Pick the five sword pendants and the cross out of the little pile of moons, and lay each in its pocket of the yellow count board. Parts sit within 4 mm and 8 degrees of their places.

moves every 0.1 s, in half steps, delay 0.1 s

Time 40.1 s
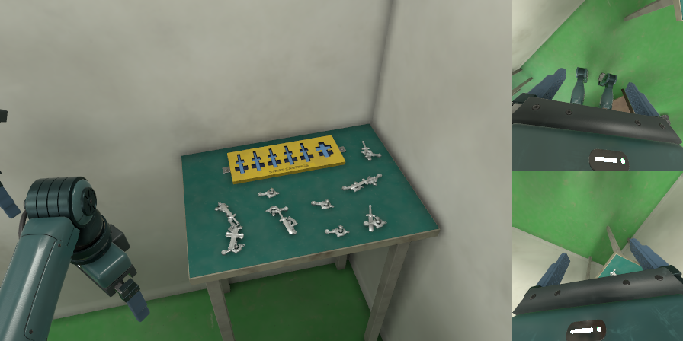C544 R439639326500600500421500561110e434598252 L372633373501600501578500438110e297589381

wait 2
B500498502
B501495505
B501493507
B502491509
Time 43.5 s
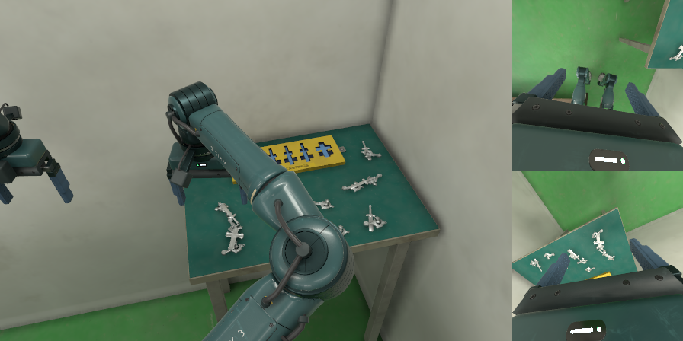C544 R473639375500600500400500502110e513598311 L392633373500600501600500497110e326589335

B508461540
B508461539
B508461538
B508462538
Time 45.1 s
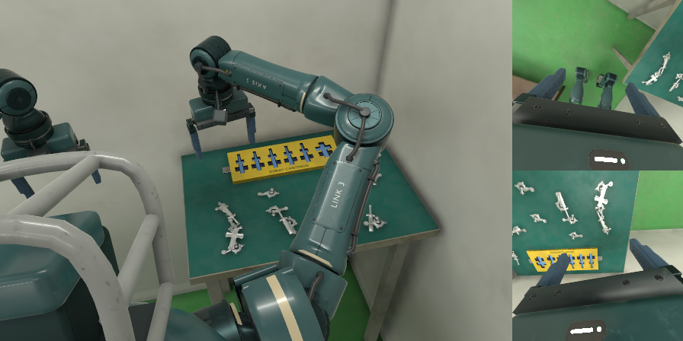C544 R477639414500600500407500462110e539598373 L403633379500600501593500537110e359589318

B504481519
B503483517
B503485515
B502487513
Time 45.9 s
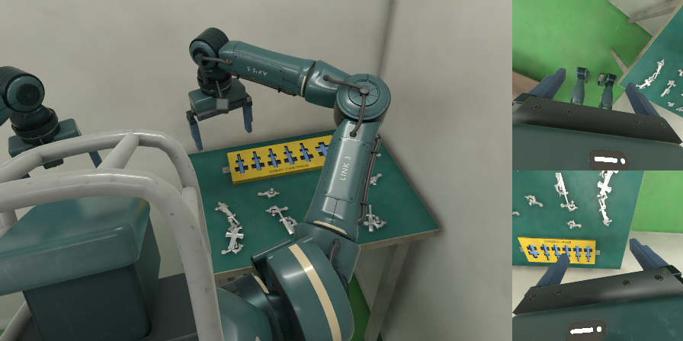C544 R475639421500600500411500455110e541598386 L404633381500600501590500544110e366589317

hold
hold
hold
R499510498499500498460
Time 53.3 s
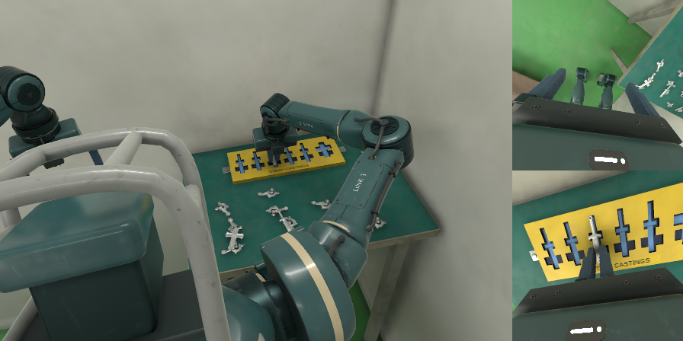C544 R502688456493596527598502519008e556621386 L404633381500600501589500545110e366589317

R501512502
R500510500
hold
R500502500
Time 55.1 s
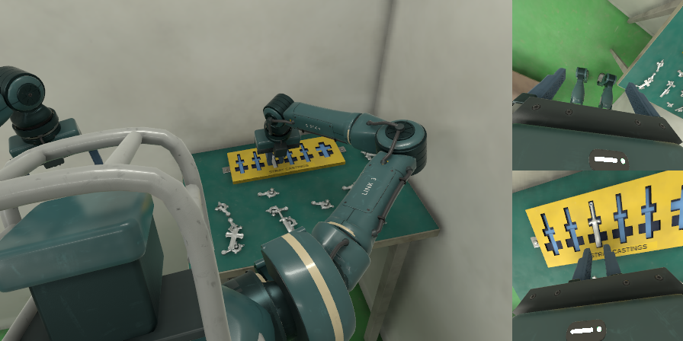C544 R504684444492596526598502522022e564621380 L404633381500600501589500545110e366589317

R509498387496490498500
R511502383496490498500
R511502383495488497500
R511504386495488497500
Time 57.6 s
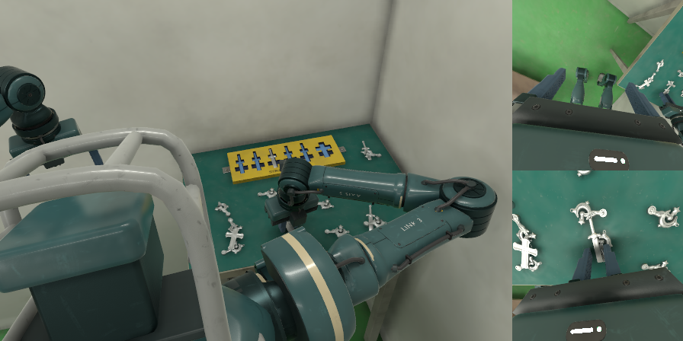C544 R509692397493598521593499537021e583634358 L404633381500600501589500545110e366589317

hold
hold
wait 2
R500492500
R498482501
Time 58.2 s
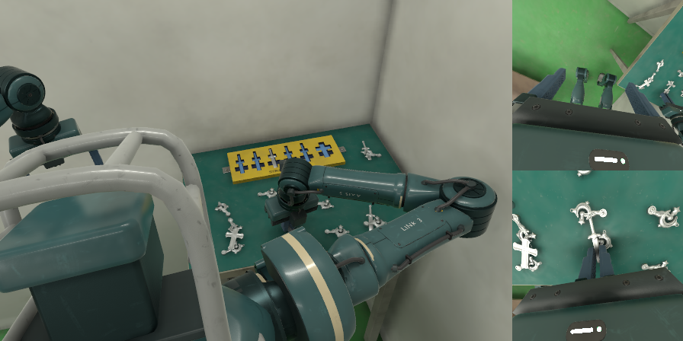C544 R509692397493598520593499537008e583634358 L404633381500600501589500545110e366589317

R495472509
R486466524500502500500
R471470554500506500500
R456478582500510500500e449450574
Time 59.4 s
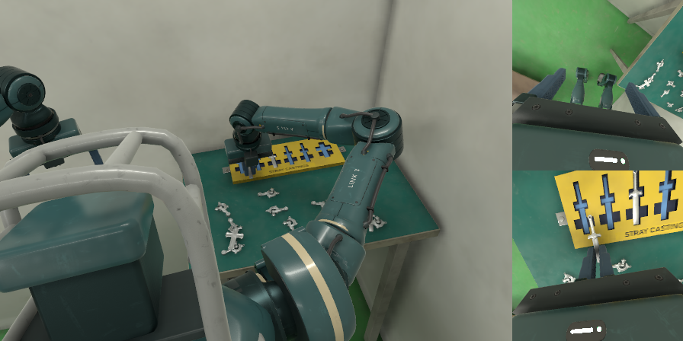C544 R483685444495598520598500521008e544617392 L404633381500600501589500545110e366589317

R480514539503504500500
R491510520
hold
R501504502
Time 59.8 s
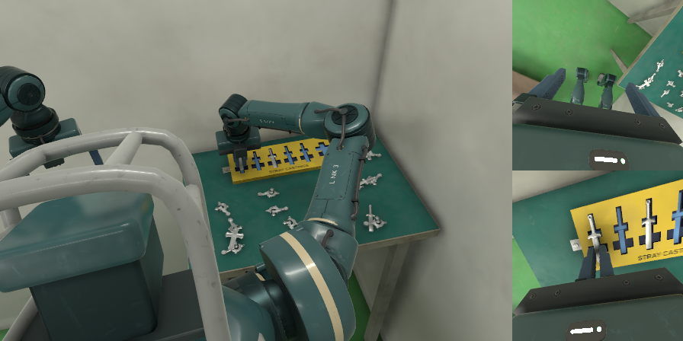C544 R479687451496598521598500518008e539618394 L404633381500600501589500545110e366589317

R500502500
hold
R500500500
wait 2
R502506499497500500500
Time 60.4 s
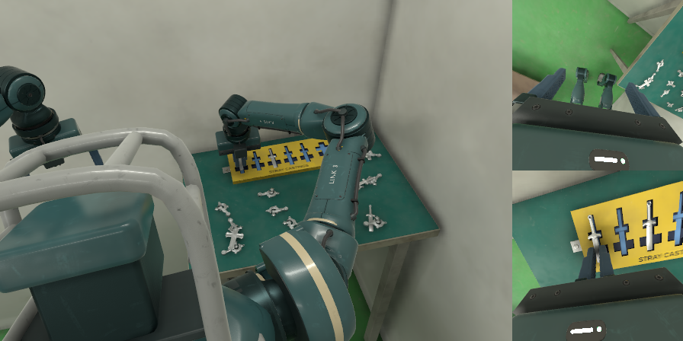C544 R479687451496598521598500518008e539618394 L405633381500600501589500545110e366589317

R502512499
R500514500498500501500
R500514500
R500510500
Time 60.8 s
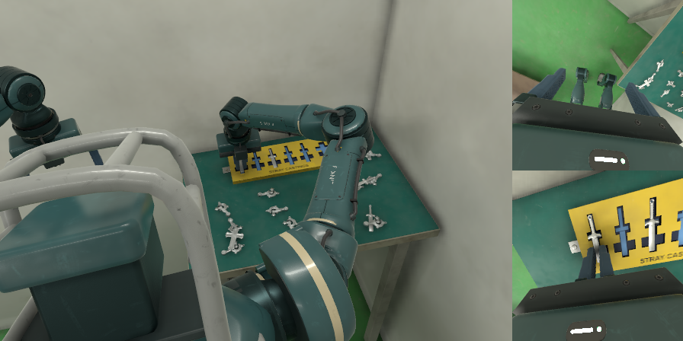C544 R479690451495598520598501518008e539620394 L404633381500600501589500545110e366589317

R500506500
hold
R500502500500498500510
R500502500500498500505
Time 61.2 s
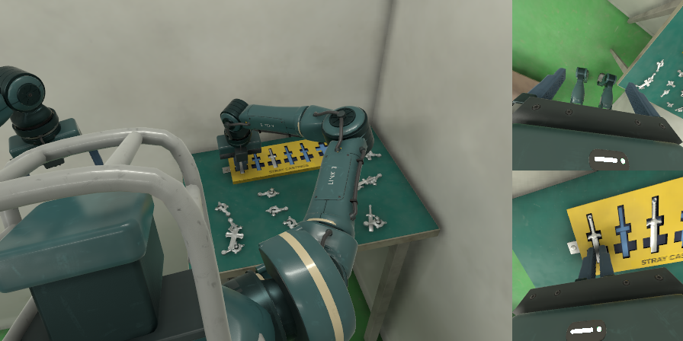C544 R479691451495598520598501519008e539620394 L404633381500600501589500545110e366589317

hold
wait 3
R500492500
R500484497500502500515
R498474488
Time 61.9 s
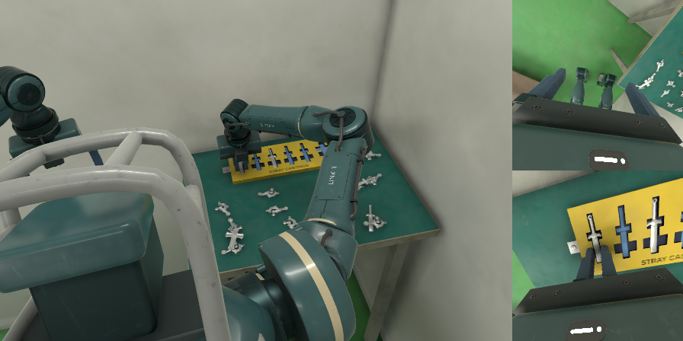C544 R479691451495598520598501519013e539620394 L404633381500600501589500545110e366589317

R497468474500504500500
R495470440502510499500
R493480405503516500500
R493490383503520500500e536480478
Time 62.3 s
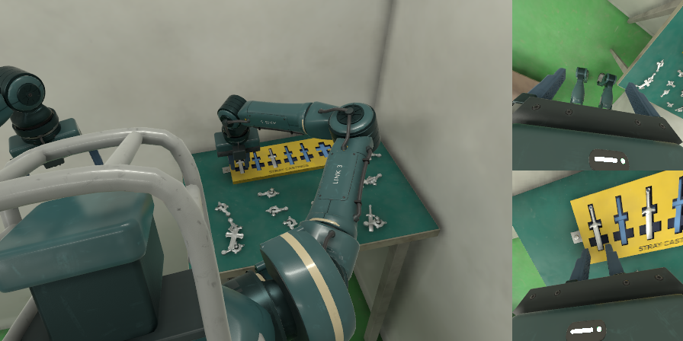C544 R478684441497598521599501514028e545616391 L404633381500600501589500545110e366589317

R492496375503520500500e529482482
R491500374503520500500e516484487
R491502374502520499500
R492504375503520497500
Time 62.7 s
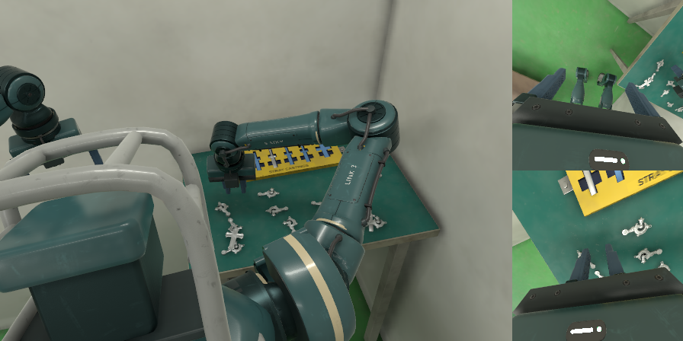C544 R477683415499597525600501499028e549612388 L405633381500600501589500545110e366589317

R492506381503520497500
R494508400502518499500
R496508421500512500500
R498508453500508500500
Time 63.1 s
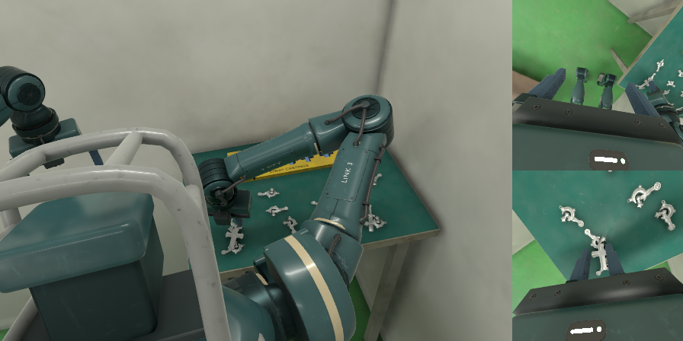C544 R476684394504596527599500486028e545611390 L404633381500600501589500545110e366589317

R498506476
hold
hold
hold
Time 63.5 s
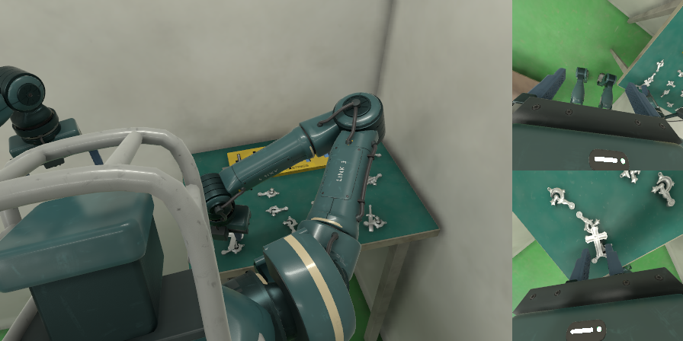C544 R475685387504596527598500483028e542611391 L404633381500600501589500545110e366589317

hold
hold
R500510500500500500492e496496501
R500518500
R498522501
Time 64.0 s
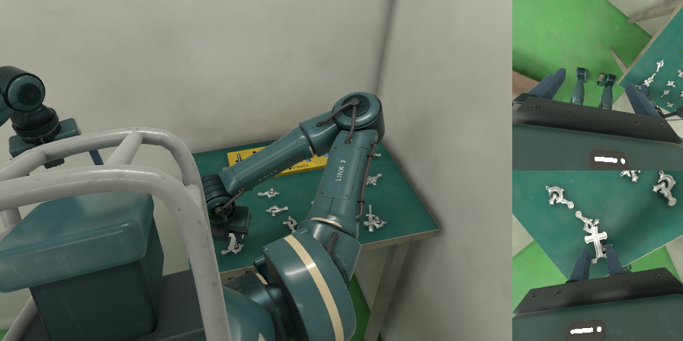C544 R475687387504596527599500483028e542610391 L404633381500600501589500545110e366589317

R500524500
R500520500
R500512500
R500506500
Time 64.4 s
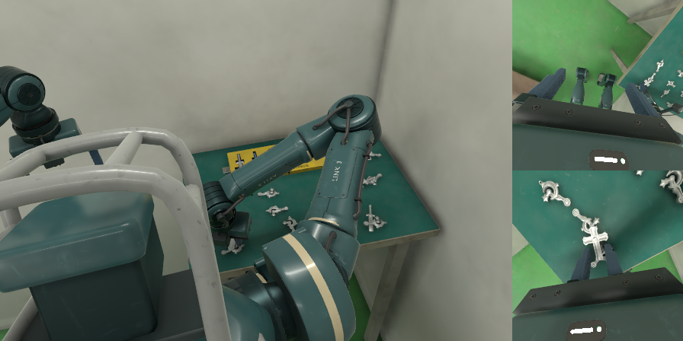C544 R475691387505596527598500483020e541613392 L404633381500600501589500545110e366589317

R500504500
hold
hold
R500500500502500499480
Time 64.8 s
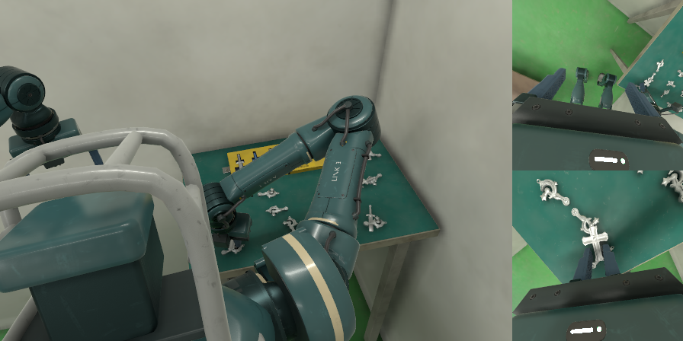C544 R475692387504596527598500483020e541613392 L404633381500600501589500545110e366589317

hold
hold
hold
hold
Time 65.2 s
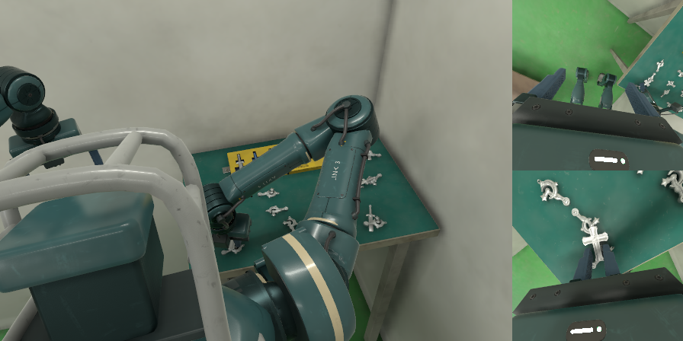C544 R475692387505596528599500483019e540613393 L404633381500600501589500545110e366589317

hold
hold
hold
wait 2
R500490500
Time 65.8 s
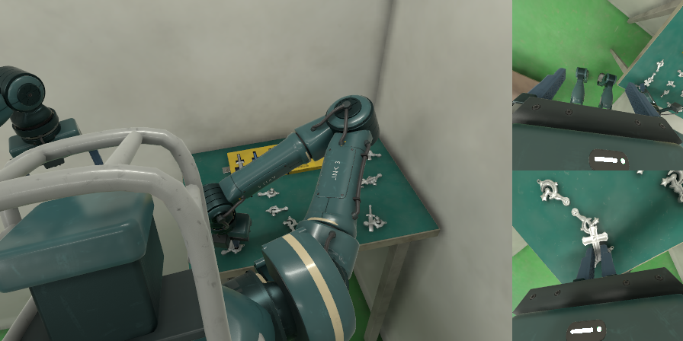C544 R475692387505596528598500483012e540613392 L404633381500600501589500545110e366589317

R501482502
R506472508500498500500
R516466520500496500500
R539468546500494500500
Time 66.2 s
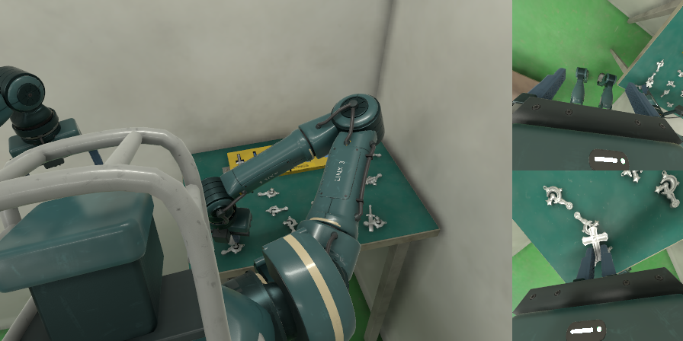C544 R477686389504596528599500484012e544611390 L404633381500600501589500545110e366589317

R561478569498492501500
R572490583500490500500e592530449
R577496589502488499500
R576500591502486499500
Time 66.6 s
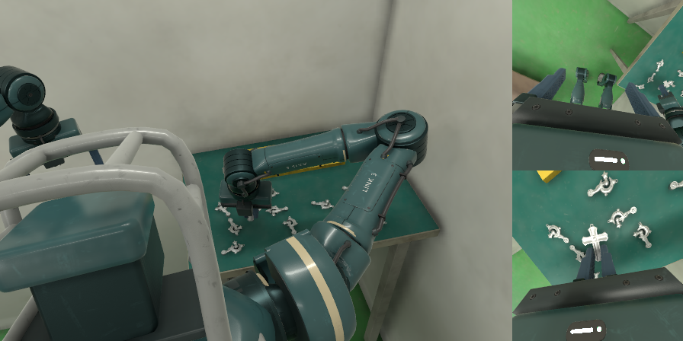C544 R492683406502596527600500492012e564617380 L405633381500600501589500545110e366589317

R577502589500488500500
R580502590500488500500
R578500591502488499500
R577500589502488499500
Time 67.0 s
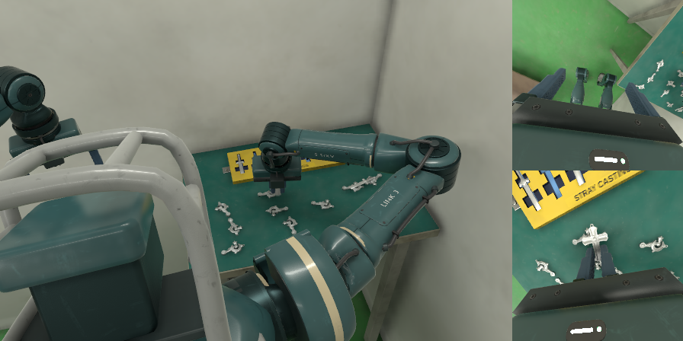C544 R508683426499596527600501501012e573624372 L405633381500600501589500545110e366589317

R578500591502488499500
R578500591502488499500
R578502591502486499500
R577506589502486499500
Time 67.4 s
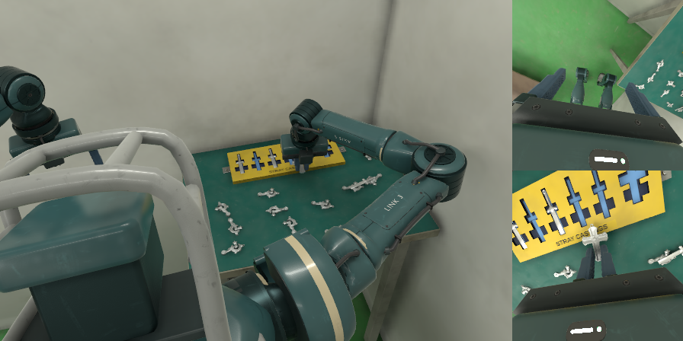C544 R526684445497596527599500510012e573625372 L404633381500600501589500545110e366589317

R570510584502488499500
R560512572502490499500
R545512556502494499500
R528510534502496499500e483492517
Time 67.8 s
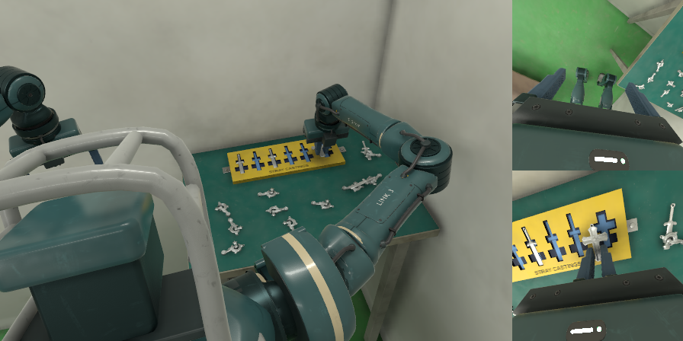C544 R539686461495596527599500517012e569625377 L405633381500600501589500545110e366589317

R512508518
hold
R498502501
hold
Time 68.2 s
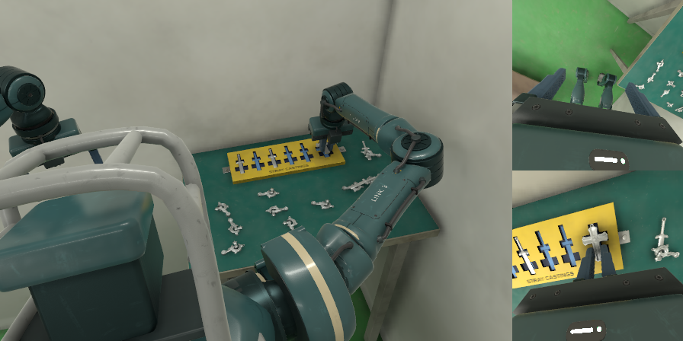C544 R540687463495596527598500518012e567624378 L405633381500600501589500545110e366589317

hold
R500500500
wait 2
R500506500
R502512499501500502500
R502516499
R500516500
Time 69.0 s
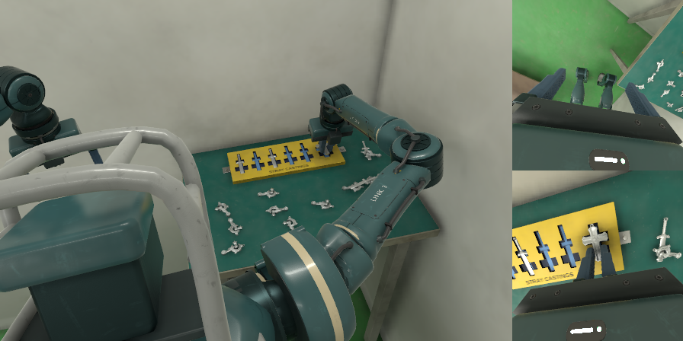C544 R540689463495596527598500518012e567625378 L404633381500600501589500545110e366589317

R500510500
R500506500
hold
R500502500500498500510
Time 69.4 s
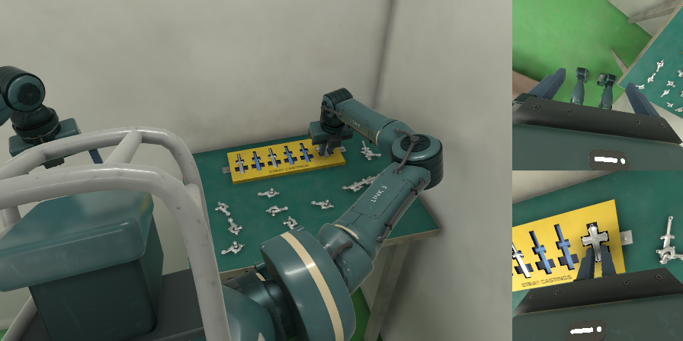C544 R540691463495596527598500518012e567625378 L404633381500600501589500545110e366589317

R500502500500498500505
hold
hold
hold
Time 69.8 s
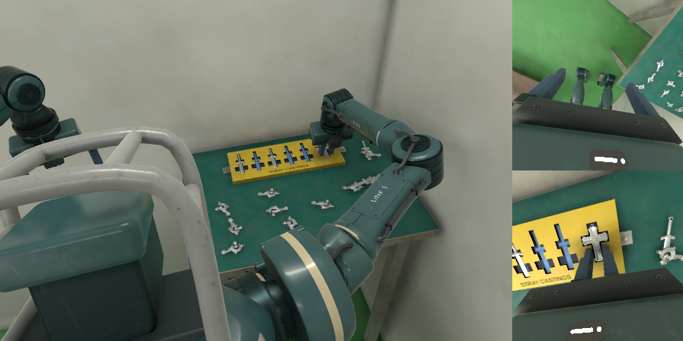C544 R540691463494596528598500519017e567625378 L404633381500600501589500545110e366589317

hold
R500494500
R502484499498500501526
R510472500494492499500
R523468500490480498500
R553474496480456491500
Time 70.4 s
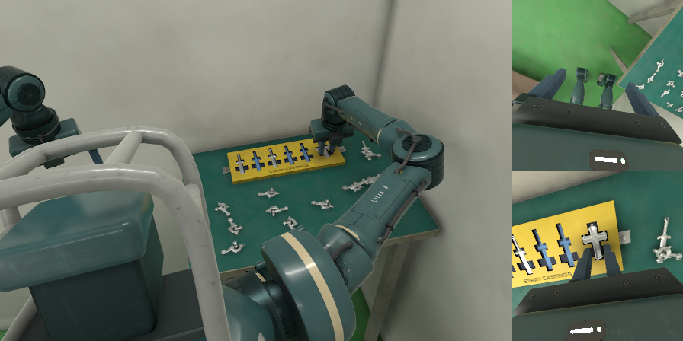C544 R541688463494596526598501521027e567625378 L404633381500600501589500545110e366589317

R582482490467434485500
R594494489462422479500
R594504489467420475500
R582508490474430474500
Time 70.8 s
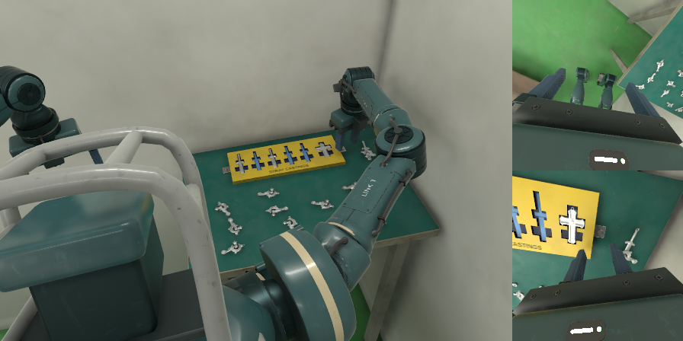C544 R559684461500600500575500566043e555625387 L405633381500600501589500545110e366589317

R563510493481444477500
R540510496489464483500
R522508498495482491500
R508504501499494496500
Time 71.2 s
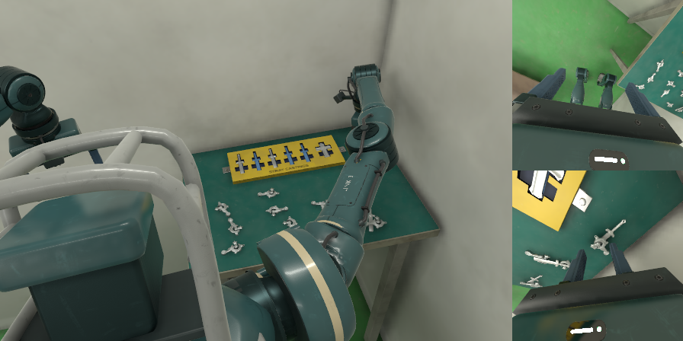C544 R571686460515599491547501588043e550627391 L404633381500600501589500545110e366589317

R503500500
hold
hold
hold
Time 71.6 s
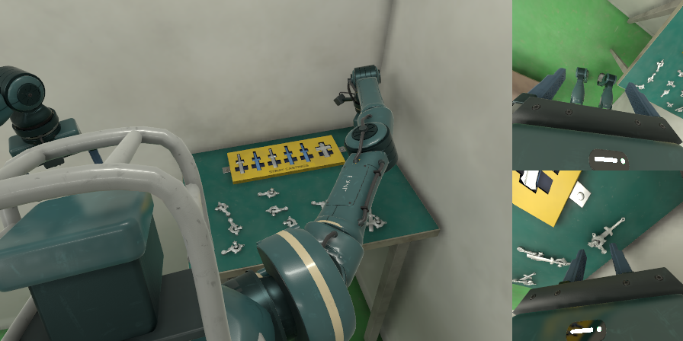C544 R572687460516598491546500589043e550627391 L405633381500600501589500545110e366589317

R497510500502498506500
R497518500507494512500
R499522498507494512500
R500520497505496509500
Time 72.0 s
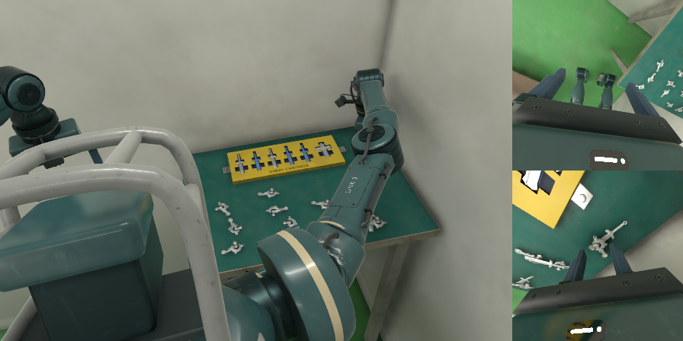C544 R571690459510599495544500590043e554628388 L405633381500600501589500545110e366589317

R500518500502498506500
R500512500
R500508500
hold
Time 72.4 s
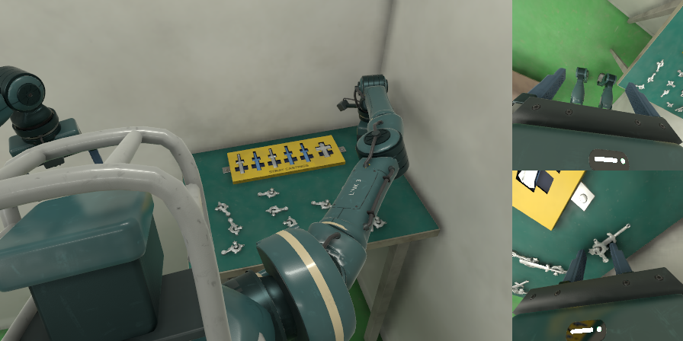C544 R571693459507600496543500590043e555629388 L404633381500600501589500545110e366589317

hold
R500500500500500500460
R500500500500500500460
R500500500500500500460
R500500500500500500467
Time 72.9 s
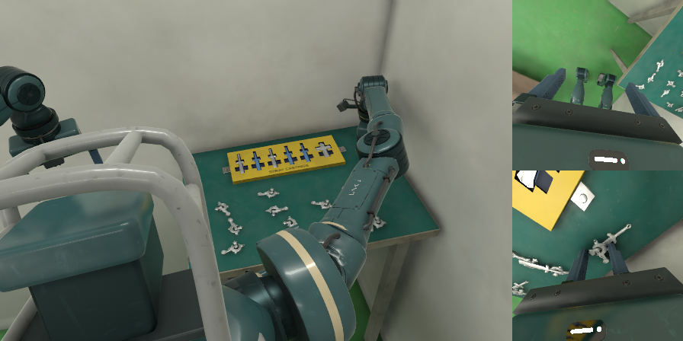C544 R571693459507600496543500590033e555629388 L404633381500600501589500545110e366589317

hold
hold
R500498500
R500494500
R501490494500500497500
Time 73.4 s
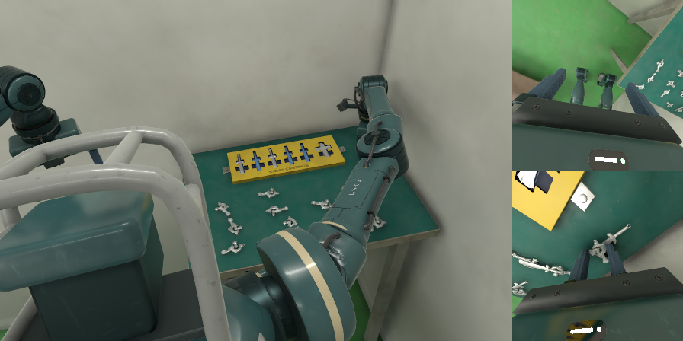C544 R571692459507600496543500590032e555629388 L405633381500600501589500545110e366589317

R503490487
R507496474499502493500
R508502462500504487500
R506508459500504487500
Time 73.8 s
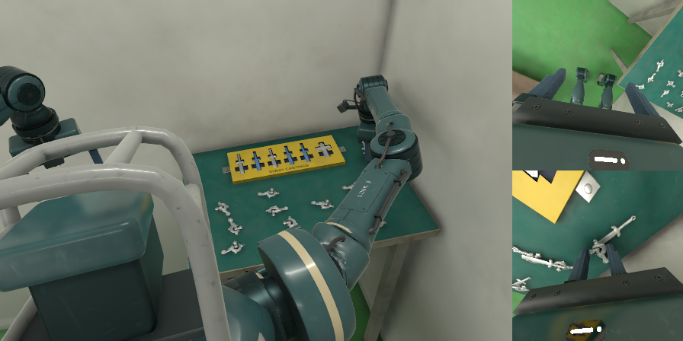C544 R572691454514599497544497590032e563626382 L404633381500600501589500545110e366589317

R505510465500504490500
R504510479
R502506490500502497500
hold
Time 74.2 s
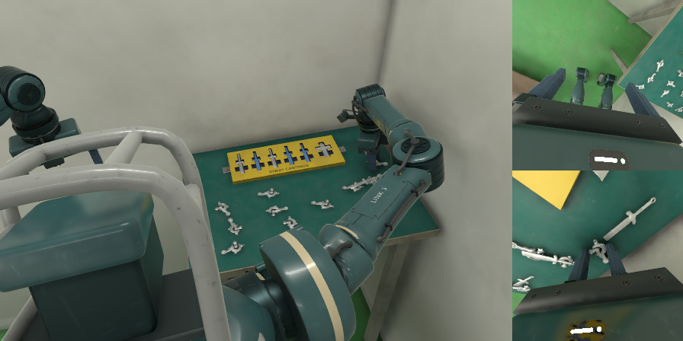C544 R573693449519598496546495589032e568627377 L405633381500600501589500545110e366589317

R500502500500500500512
R500502500
hold
hold
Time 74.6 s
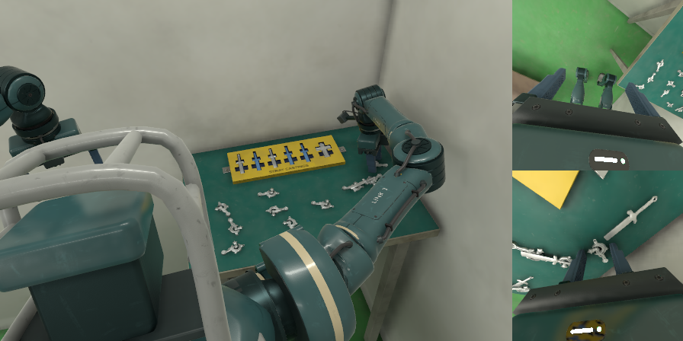C544 R573693449519598497546494589044e568627377 L404633381500600501589500545110e366589317

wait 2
R499492498
R500482500500500500478
R497468505501506502500
R492462512502516506500
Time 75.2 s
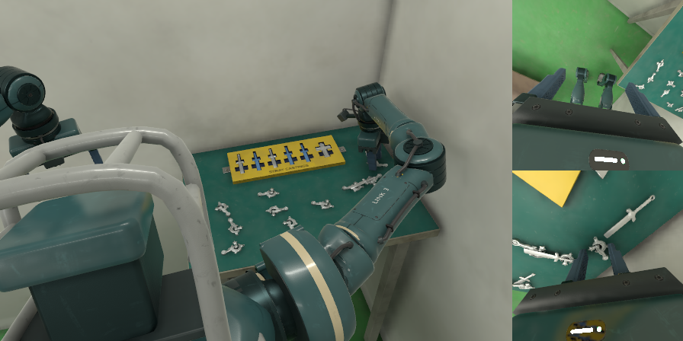C544 R573689449518598496547495588029e568626377 L405633381500600501589500545110e366589317

R483466527508538514500
R476474537515556522500
R477488539520568525500
R485498535524572524500
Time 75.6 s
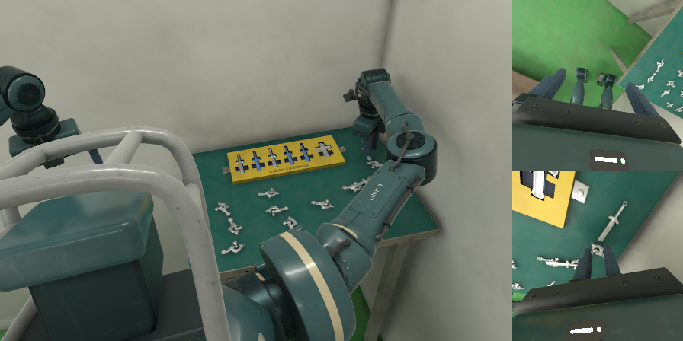C544 R569684456503600502577496564022e565625380 L404633381500600501589500545110e366589317

R499506527526572520500
R506510521528570516500
R510512512526560513500
R512512506521546507500
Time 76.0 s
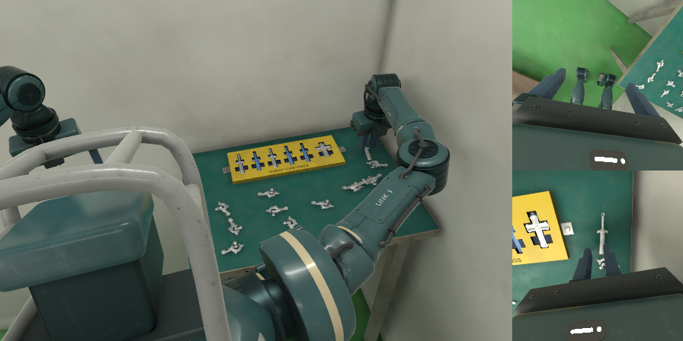C544 R569685461496598519597499523022e569627376 L405633381500600501589500545110e366589317

R510510502513528503500
R504506502507514502500
R503504500
hold
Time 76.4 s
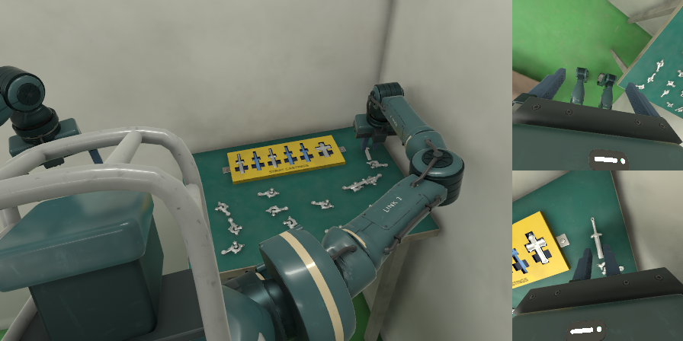C544 R571687461498596528600501504022e574629371 L404633381500600501589500545110e366589317

hold
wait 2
R500508500
R500516500
R500522500502498499500
